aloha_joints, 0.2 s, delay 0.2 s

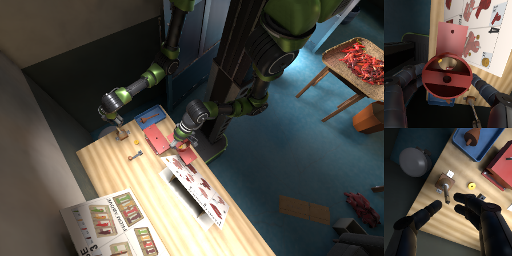R joints -11 13 81 -30 -75 -115, 584 -168 969, -1 10 -100, -64 77 8, 20, tips 0 -19 145, 12 18 147, -12 18 147. L joints -12 -22 139 -10 -78 -166, 365 180 1103, 0 0 -100, 100 6 0, 73, tips 0 45 145, 12 -45 147, -12 -45 147. Torso joints 824. Base. Camera 568 428 1963, -30 -30 -91, -81 59 8
[-0.216, -0.385, 2.429, -0.183, -1.363, -2.893, 0.58, 0.000, 0.045, 0.145, 0.012, -0.045, 0.147, -0.012, -0.045, 0.147, -0.184, 0.231, 1.416, -0.526, -1.313, -2.007, 0.16, 0.000, -0.019, 0.145, 0.012, 0.018, 0.147, -0.012, 0.018, 0.147, 0.824, 0.000, 0.000, 0.000]

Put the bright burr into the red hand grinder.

[-0.216, -0.384, 2.432, -0.183, -1.367, -2.894, 0.46, 0.000, 0.019, 0.141, 0.012, -0.024, 0.145, -0.012, -0.024, 0.145, -0.183, 0.232, 1.342, -0.540, -1.240, -1.973, 0.16, 0.000, -0.019, 0.145, 0.012, 0.018, 0.147, -0.012, 0.018, 0.147, 0.824, 0.000, 0.000, 0.000]
